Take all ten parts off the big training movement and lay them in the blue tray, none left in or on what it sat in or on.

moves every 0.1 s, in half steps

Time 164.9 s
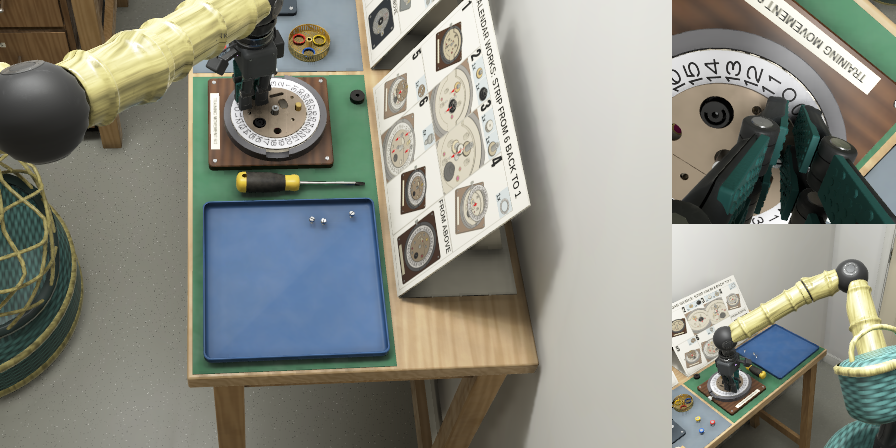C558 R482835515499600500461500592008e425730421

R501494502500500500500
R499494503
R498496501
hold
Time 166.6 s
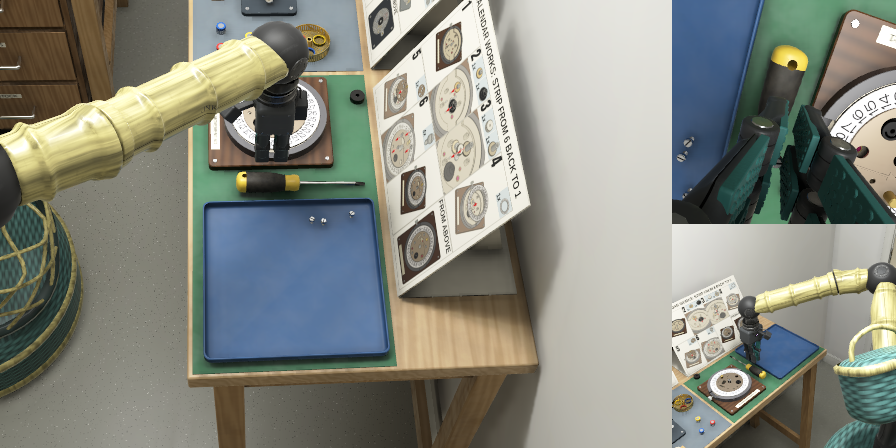C558 R492824476498600501496499600008e409735398

R526528394497530499500e472532455
R523538410497528499500e483530466
R515542443497524499500
R508540471497520499500
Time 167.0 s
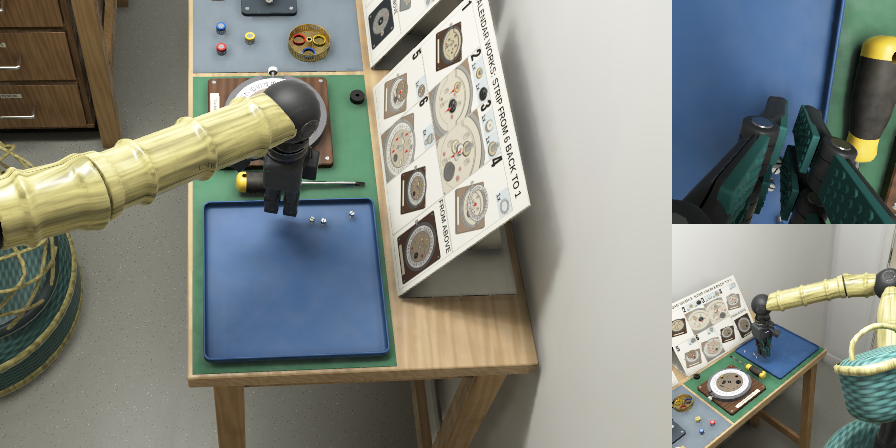C558 R497833459499600501516499599008e405742390

R503524490
hold
R498498501500500500500
hold
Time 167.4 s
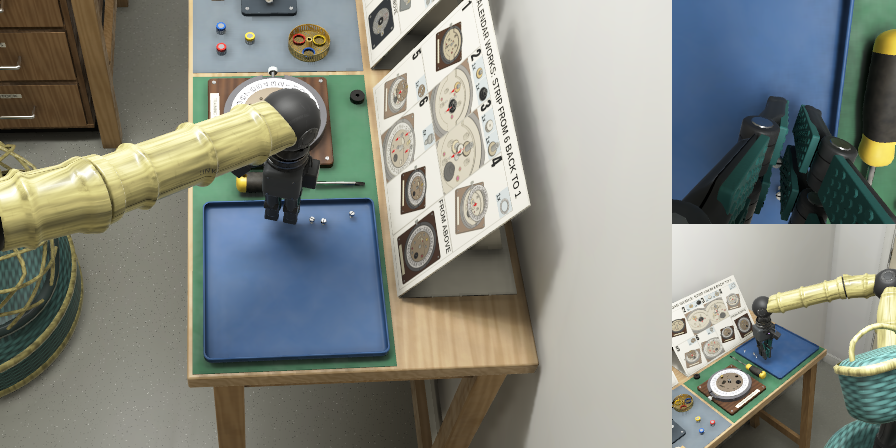C558 R497835458499600501519500598008e405743390

R500502500
R498512501
R496520501
R498522501
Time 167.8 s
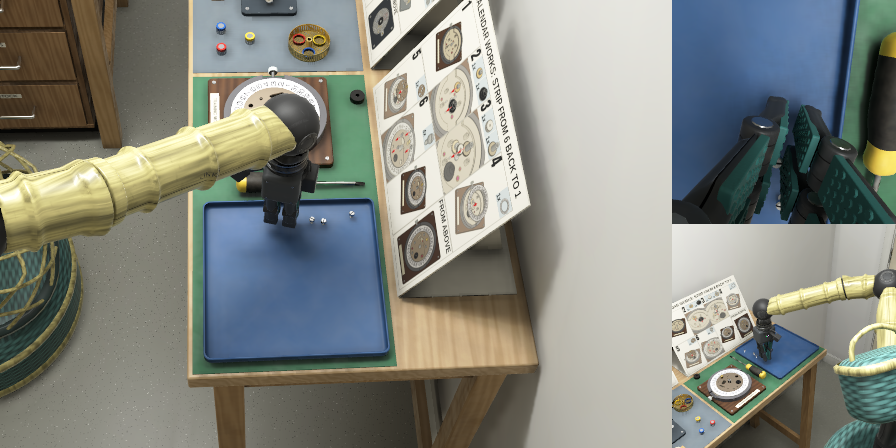C558 R496838458499600500519500598008e405743390

R498520501
R498516501
R499510503
R499504503
